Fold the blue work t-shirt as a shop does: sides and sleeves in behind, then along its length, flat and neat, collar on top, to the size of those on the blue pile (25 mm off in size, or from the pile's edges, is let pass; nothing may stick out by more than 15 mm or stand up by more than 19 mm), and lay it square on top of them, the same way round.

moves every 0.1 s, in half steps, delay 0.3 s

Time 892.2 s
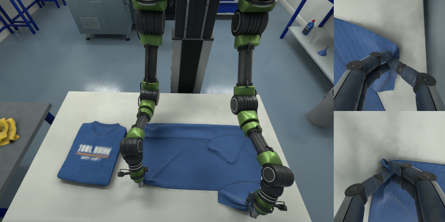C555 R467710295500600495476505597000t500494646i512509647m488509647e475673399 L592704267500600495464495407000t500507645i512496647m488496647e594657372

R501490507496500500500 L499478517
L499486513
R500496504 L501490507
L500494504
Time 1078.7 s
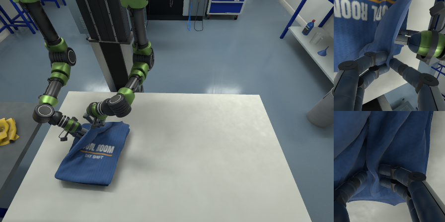C555 R383704350514599499401514510020t500453646i512491641m488490641e356636437 L408670352451587505414450509000t500508644i512489645m488494646e468636433

R515500500
R513500499500500496500
R509496499500500496500
R504490500
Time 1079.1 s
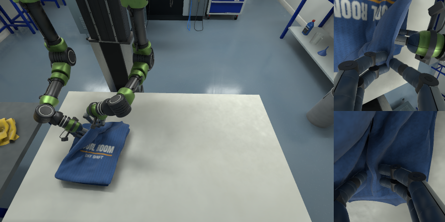C555 R385704350515599499402515510020t500453645i512491641m488490641e356636437 L408670352451587505414450509000t500508644i512489645m488494646e468636433

R501482503500500496500
R499472502498500495500
R497464503499500493500
R492458503499500493500
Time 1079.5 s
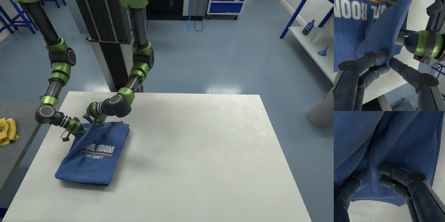C555 R386704349517598499402517510020t500453645i512491641m488490641e356636437 L408670352451587505414450509000t500508644i512489645m488494646e468636433

R486456503
R477456503500500496500
R471460503500500496500
R464464502501500494500
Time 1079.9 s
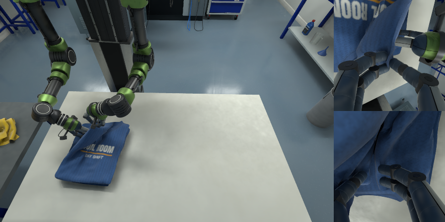C555 R386699349520598498403520510020t500453645i512491641m488490641e356636438 L408670352451587505414450509000t500508644i512489645m488494646e468636433

R460472502
R457478503500500496500
R456482505500500496500
R455486504500500496500
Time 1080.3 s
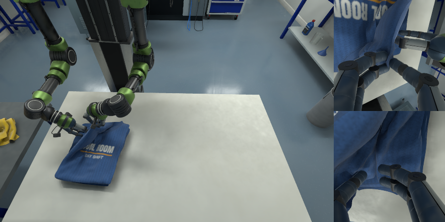C555 R382693350523597498403523510020t500453645i512491641m488490641e356636439 L408670352451587505414450509000t500508644i512489645m488494646e468636433

R456490505
R459492504499500497500
R468496504
R477496503
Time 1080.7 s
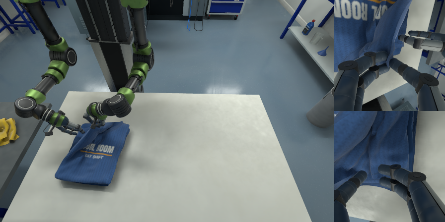C555 R376690350526597498404526510020t500453645i512491641m488490641e357636438 L408670352451587505414450509000t500508644i512489645m488494646e468636433

hold
hold
hold
R499500502
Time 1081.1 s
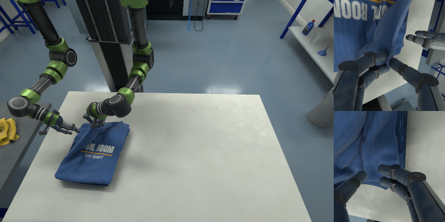C555 R370689350527596497404527510020t500453645i512491641m488490641e357636438 L408670352451587505414450509000t500508644i512489645m488494646e468636433

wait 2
R493500501500502500500t500518500i500517504m500517504 Lt500487493i500510496m500512494
R487500501502506501500t500510500i500539506m500546506 Lt500486493m500513494
R478502499506512501500t500499500i500545506m500553506 Lt500485493i500511496
R472502499511518500500t500483499i500544503m500543503
